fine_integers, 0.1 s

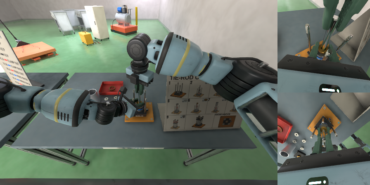R 519 -1 183, 0 0 -100, -59 -81 0, 13. L 519 -2 98, 62 -63 -47, -71 -70 -1, 31. Base. Head 0 45. Camera 191 0 503, 71 0 -71, 0 -100 0
51909,-147,18308,-29882,9658,-3,1306,51929,-161,9838,22109,-9266,13377,3087,0,0,0,45,7863

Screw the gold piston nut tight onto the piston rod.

51911,-162,18304,-31313,2004,-127,11,51951,-173,9781,22110,-9255,13332,2297,6,-12,-1,48,7861
